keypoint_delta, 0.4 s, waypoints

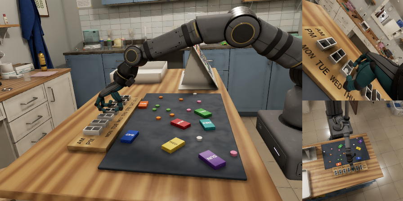R -160 292 705, 0 100 0, -99 0 12, 18, tips 14 18 90, 14 61 91, 5 37 62. Base. Camera 332, -2 34 94, 100 6 0

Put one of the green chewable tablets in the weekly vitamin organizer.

R643502566502501516495501484t500499500i500501500m500500500 B500500500
